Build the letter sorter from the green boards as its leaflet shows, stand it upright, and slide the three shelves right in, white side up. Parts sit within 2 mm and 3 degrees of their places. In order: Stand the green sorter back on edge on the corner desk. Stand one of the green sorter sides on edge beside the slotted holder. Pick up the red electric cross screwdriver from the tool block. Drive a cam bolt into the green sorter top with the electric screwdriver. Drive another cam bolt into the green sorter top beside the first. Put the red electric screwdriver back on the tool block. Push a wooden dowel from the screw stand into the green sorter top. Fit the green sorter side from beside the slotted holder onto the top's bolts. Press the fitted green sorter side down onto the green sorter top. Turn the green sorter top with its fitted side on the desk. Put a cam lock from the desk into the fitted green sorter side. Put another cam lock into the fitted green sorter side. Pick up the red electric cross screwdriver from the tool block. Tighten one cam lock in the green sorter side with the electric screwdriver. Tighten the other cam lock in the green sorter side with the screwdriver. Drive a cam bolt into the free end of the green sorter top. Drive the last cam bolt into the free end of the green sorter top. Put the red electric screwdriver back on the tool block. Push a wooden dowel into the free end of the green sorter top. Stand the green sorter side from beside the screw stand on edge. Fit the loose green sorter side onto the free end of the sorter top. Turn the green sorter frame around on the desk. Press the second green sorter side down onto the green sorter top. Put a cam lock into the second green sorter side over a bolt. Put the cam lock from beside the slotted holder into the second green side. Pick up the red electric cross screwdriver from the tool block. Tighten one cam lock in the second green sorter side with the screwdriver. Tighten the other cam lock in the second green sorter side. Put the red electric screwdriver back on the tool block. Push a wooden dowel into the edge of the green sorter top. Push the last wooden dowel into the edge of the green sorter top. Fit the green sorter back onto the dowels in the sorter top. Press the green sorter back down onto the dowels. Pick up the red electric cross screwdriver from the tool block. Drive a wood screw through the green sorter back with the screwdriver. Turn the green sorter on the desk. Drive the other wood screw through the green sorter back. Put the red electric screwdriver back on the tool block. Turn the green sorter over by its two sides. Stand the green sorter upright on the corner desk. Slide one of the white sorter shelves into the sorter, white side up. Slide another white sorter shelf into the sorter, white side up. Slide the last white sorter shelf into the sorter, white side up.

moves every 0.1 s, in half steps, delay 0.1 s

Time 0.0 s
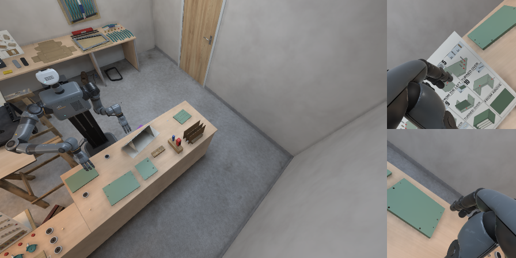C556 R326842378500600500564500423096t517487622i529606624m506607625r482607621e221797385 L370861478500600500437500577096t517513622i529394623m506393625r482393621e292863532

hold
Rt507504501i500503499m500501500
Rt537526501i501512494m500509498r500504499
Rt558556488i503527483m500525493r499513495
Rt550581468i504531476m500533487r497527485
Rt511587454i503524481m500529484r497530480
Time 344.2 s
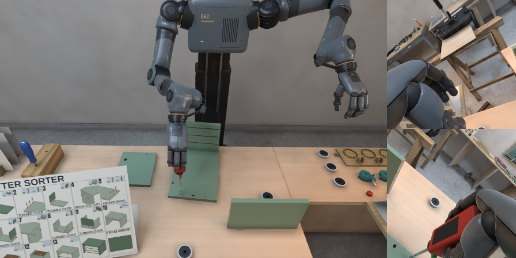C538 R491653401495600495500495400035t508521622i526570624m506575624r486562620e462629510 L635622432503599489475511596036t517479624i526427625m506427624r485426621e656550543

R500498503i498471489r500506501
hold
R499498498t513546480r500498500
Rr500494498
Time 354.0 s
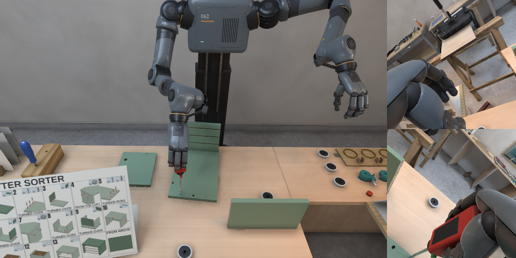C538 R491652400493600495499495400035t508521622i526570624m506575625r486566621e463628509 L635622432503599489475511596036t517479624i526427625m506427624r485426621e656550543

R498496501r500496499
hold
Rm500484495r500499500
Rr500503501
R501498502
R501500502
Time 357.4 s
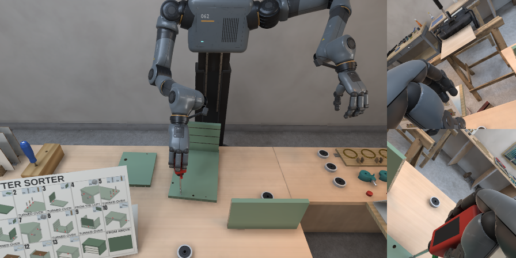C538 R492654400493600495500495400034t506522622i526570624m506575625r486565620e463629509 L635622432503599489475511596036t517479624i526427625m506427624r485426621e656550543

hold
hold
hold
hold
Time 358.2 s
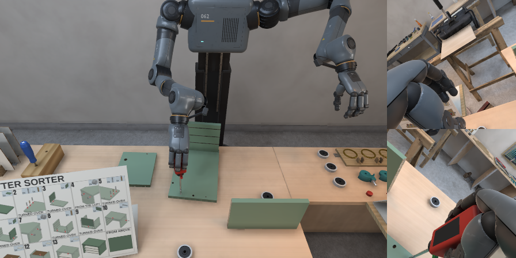C538 R492655400493600495500495400034t506522622i526569624m506575625r486565620e463629509 L635622432503599489475511596036t517479624i526427625m506427624r485426621e656550543

R497526502
R497530502
R496534501
R497534500i498473490m500484495r500498500
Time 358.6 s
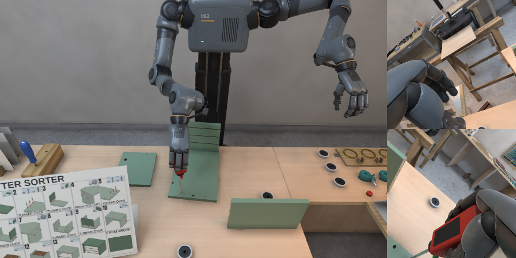C538 R492655401493600494500494400034t505522621i526569624m506575624r486565620e463629510 L636621433503599489475511596036t517479624i526427625m506427624r485426621e656550543

R496536501
R496538501
Rt516545481r500501500
R493538501
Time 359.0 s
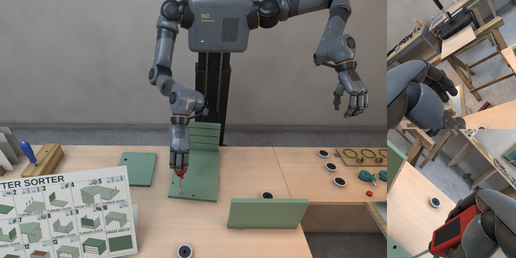C538 R492655401493600494500494400034t504522621i526569624m506576624r486565621e464629510 L636622433503599489475511596036t517479624i526427625m506427624r485426621e656550543

R493538501
Rr500495499
R494538502
R494538502
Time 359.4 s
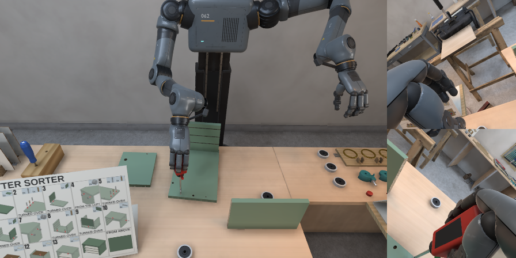C538 R492656400493600493500493400033t502522621i525568624m506576624r486565621e463629510 L636622433503599489475511596036t517479624i526427625m506427624r485426621e656550543

R494538502r500499499
R494538502
R494540502r500497499
Rr500494499
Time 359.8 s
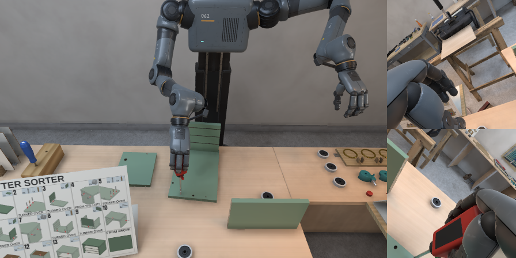C538 R492656400493600493501493400033t501523620i525568624m506576624r486566620e464629510 L636621433503599489475511596036t517479624i526427625m506427624r485426621e656550543

R491538502
R491540502
Rr500497499
R492540503
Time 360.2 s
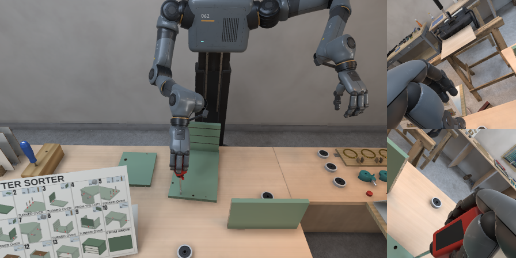C538 R492657400493600493501493400032t498522620i525566623m506576624r486566621e463629510 L636621433503599489475511596036t517479624i526427625m506427624r485426621e656550543

hold
Rt523545483i498478492r500494498
hold
hold
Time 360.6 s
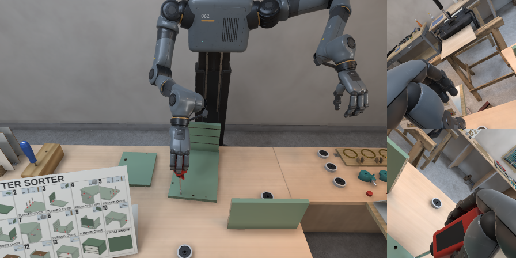C538 R492657400493599493502493400032t497522620i525565623m506576624r486566620e463629510 L636621433503599489475511596036t517479624i526427625m506427624r485426621e656550543

R492532503
R492526503
R494520502
R494512502
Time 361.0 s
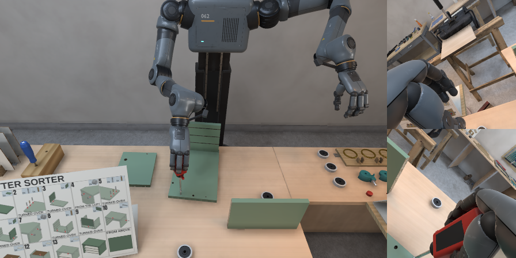C538 R492657400493600493501493400032t498522620i525566623m506576624r486565620e463629510 L636622432503599489475511596036t517479624i526427625m506427624r485426621e656550543

R494494502
R494472502i498476491m500484496r500496499
R497442500t517546481i498475490r500499500
R497418500t514546481i498473489r500503501
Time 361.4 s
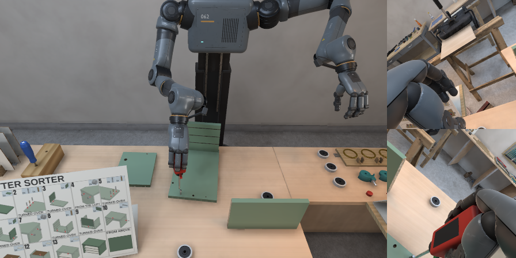C538 R491653401493600495499495400034t505521622i525569624m506575624r486563620e463629510 L635622431503599490475511596036t517479624i526427625m506427624r485426621e656550543

R480406503
R453408509t513545481
R420442512r500499500
R391478514
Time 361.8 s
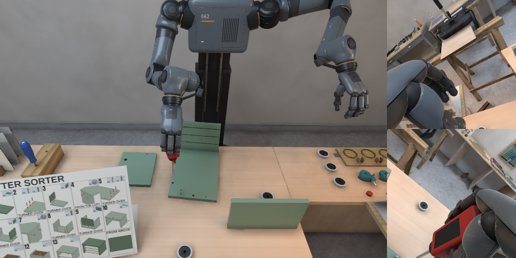C538 R485634402493600495499495400033t502522621i525568624m506576625r486566621e461625506 L636622432503599489475511596036t517479624i526427625m506427624r485426621e656550543

R378496516
R378498516
R380498515t515544483m500483495
R383498516500502503500
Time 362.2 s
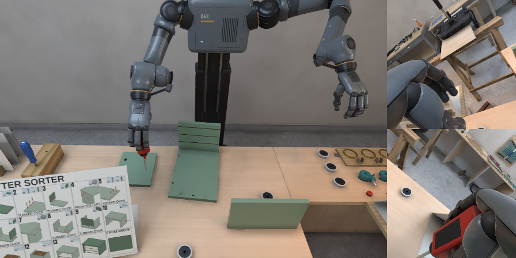C538 R458634405493600495499495400033t501522621i525568624m506576625r486565621e450625511 L635622432503599490475511596036t517479624i526427625m506427624r485426621e656550543

R381498517
R381498517
R378498516t514544483
R381498517
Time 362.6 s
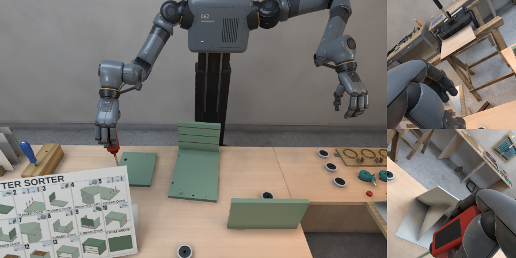C538 R429634408493600495499495400033t500522620i525567624m506576625r486566621e438622517 L635622432503599489475511596036t517479624i526427625m506427624r485426621e656550543

R381498517500502500500
R382496518
R381496517
R381498517
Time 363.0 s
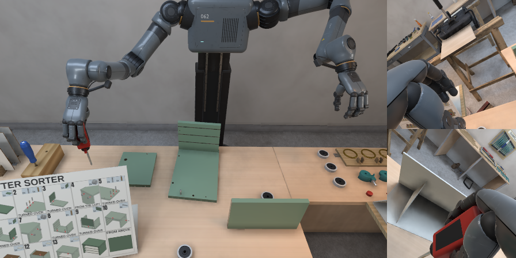C538 R402634411493600496498495400032t498522620i525566624m506576625r486566621e430616518 L635622432503599489475511596036t517479624i526427625m506427624r485426621e656550543

R383498516r501497499
R385504516
R407528514
R433552512
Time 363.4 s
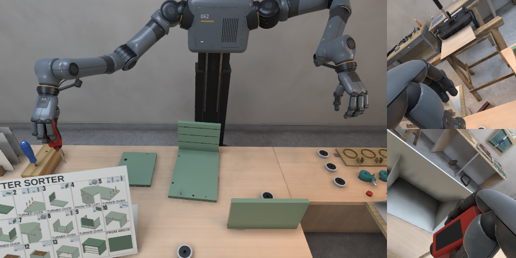C538 R380635414493600495498495400032t498522620i525566624m506576625r486566621e425609516 L635622432503599489475511596036t517479624i526427625m506427624r485426621e656550543

R465554507
R488540501
R502520499
hold
